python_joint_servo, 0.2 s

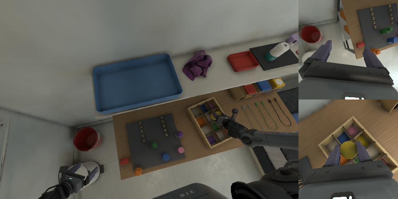R joints 2 78 -80 96 29 -30 -81, 279 -549 180, 58 -26 -77, -41 -91 0, 48. L joints -37 95 -41 129 13 -16 -117, 213 335 281, 38 -32 -87, -48 -87 12, 94. Torso joints 709. Base. Head -17 69. Camera 213 -16 1036, 35 -11 -93, -29 -96 0
right.servo_j([0.033, 1.360, -1.395, 1.671, 0.501, -0.518, -1.420])
right.gripper.move(0.048)
left.servo_j([-0.650, 1.662, -0.716, 2.247, 0.232, -0.286, -2.041])
left.gripper.move(0.094)
torso.move(0.709)
base.move(0.000, 0.000, 0.000)
head.move(-0.297, 1.200)

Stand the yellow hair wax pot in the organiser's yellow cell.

right.servo_j([0.120, 1.329, -1.376, 1.564, 0.309, -0.629, -1.128])
right.gripper.move(0.044)
left.servo_j([-0.650, 1.662, -0.716, 2.246, 0.232, -0.286, -2.041])
head.move(-0.295, 1.200)
